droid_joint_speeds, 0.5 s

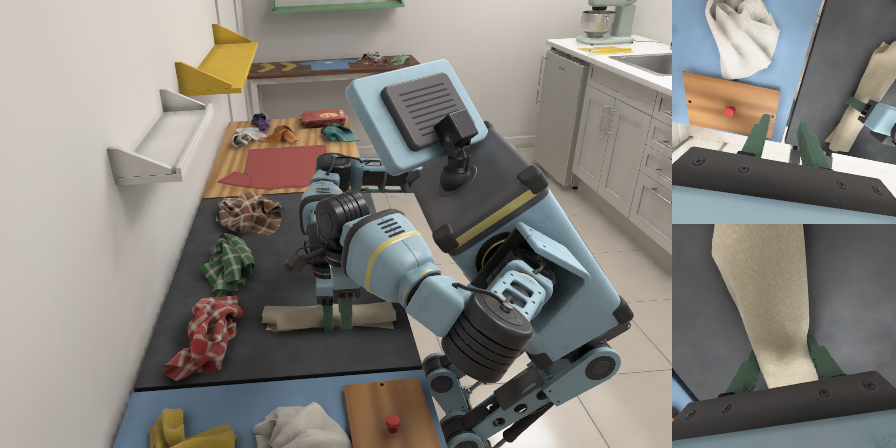R joints 134 2 -95 91 97 -86 92, 457 72 816, 1 0 -100, -6 -100 0, 61. L joints 159 60 -95 116 -65 103 -121, 430 287 980, 1 -1 -100, 1 -100 1, 39. Torso joints 265. Base. Camera 476 1108 1600, -4 -88 -46, -100 7 -4

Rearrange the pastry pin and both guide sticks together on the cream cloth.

[0.00, 0.00, 0.00, 0.00, 0.00, 0.00, 0.00, 0.51, 0.00, 0.00, 0.00, 0.00, 0.00, 0.00, 0.00, 0.65, 0.000, 0.000, 0.000, 0.000]
